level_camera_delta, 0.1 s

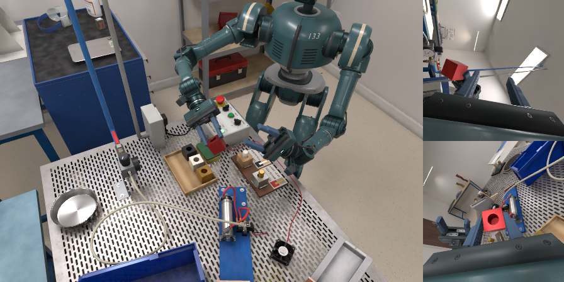R 9 672 642, 39 32 -86, -82 55 -16, 44. L 135 630 617, -85 -53 -8, 52 -85 9, 60. Base. Camera 892, 0 73 68, 100 -1 0

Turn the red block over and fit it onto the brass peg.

R517479505496508485490 L500500500 B500500500
